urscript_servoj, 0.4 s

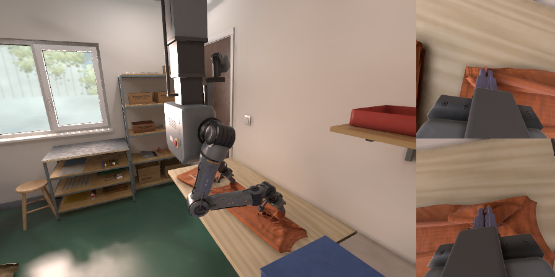R joints -20 -10 10 118 -15 -59 -6, 435 -243 886, 62 7 -78, 11 -99 0, 7. L joints 66 47 -125 116 -5 -67 123, 405 209 856, 62 7 -79, 11 -99 0, 4. Torso joints 524. Base. Camera -357 -954 1587, 42 87 -27, 90 -44 -2
servoj([-0.3564, -0.1700, 0.1826, 2.0577, -0.2602, -1.0272, -0.1027]) # right
rq_move(237) # right
servoj([1.1460, 0.8189, -2.1820, 2.0294, -0.0883, -1.1717, 2.1439]) # left
rq_move(244) # left
set_torso([0.524])
set_base([0.000, 0.000, 0.0000])

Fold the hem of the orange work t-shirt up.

servoj([-0.4798, -0.1140, 0.1817, 2.0122, -0.3025, -0.7525, -0.0378]) # right
rq_move(239) # right
servoj([1.2107, 0.6122, -2.5647, 1.9611, 0.5319, -1.2652, 1.9277]) # left
rq_move(246) # left
